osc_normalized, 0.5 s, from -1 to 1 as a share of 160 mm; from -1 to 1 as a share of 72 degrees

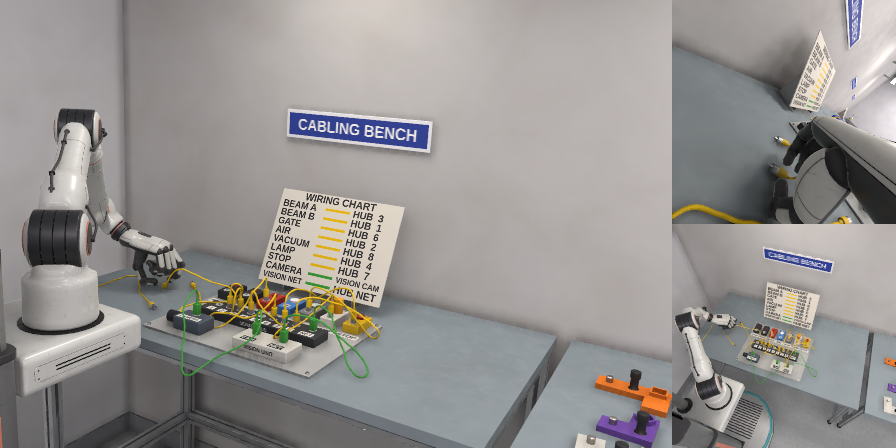R 616 254 11, 5 -24 -97, 54 -81 23, 12, tips 24 43 154, 25 91 157, 9 62 105, -14 57 94, -30 55 85. Base. Camera -796 -1127 671, 85 48 -22, 50 -87 6

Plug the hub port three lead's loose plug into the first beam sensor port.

[0.000, 0.000, 0.000, 0.000, 0.000, 0.000, 0.93, 0.001, 0.029, 0.004, 0.004, -0.041, 0.001, 0.000, 0.000, 0.000, 0.000, 0.000, 0.000, 0.000, 0.000, 0.000, 0.000, 0.000, 0.000]
